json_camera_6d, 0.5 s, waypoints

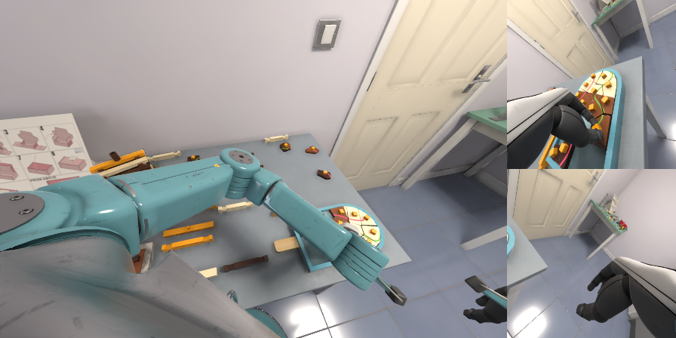R 473 292 355, 0 69 72, 91 -30 29, 18, tips 16 24 125, 15 70 125, 7 44 74. L 243 229 485, 0 69 72, -51 62 -59, 2, tips 15 -34 125, 16 -59 126, 6 -44 68. Base. Head 32 46. Camera 553, 0 -69 -72
{"right": {"position": [0.473, 0.292, 0.355], "rotation": [-0.422, -0.652, 0.630, 0.907, -0.304, 0.292], "gripper": 0.018, "thumb": [0.016, 0.024, 0.125], "index": [0.015, 0.070, 0.125], "middle": [0.007, 0.044, 0.074]}, "left": {"position": [0.243, 0.229, 0.485], "rotation": [0.858, 0.372, -0.354, -0.513, 0.618, -0.595], "gripper": 0.002, "thumb": [0.015, -0.034, 0.125], "index": [0.016, -0.059, 0.126], "middle": [0.006, -0.044, 0.068]}, "base": [0.000, 0.000, 0.000], "head": [0.558, 0.807]}

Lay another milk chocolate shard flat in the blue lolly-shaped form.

{"right": {"position": [0.473, 0.292, 0.355], "rotation": [-0.422, -0.652, 0.630, 0.907, -0.304, 0.292], "gripper": 0.018, "thumb": [0.016, 0.024, 0.125], "index": [0.015, 0.070, 0.125], "middle": [0.007, 0.044, 0.074]}, "left": {"position": [0.246, 0.230, 0.485], "rotation": [0.858, 0.371, -0.354, -0.513, 0.619, -0.594], "gripper": 0.003, "thumb": [0.015, -0.033, 0.125], "index": [0.016, -0.060, 0.126], "middle": [0.006, -0.044, 0.068]}, "base": [0.000, 0.000, 0.000], "head": [0.557, 0.807]}
